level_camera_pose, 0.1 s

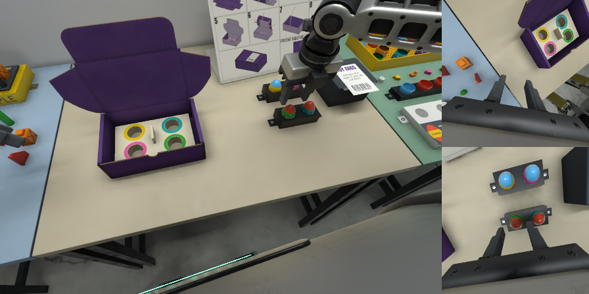R 181 387 395, -3 99 11, 97 0 24, 46. L -393 326 235, 30 93 21, 83 -14 -55, 40. Base. Head -17 57. Camera 477, 0 84 54, 100 0 0
R545597349497599511597500524046 L402582309530593521583486445040 B500500500 E500500

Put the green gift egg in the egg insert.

R546601349497599511597500524046
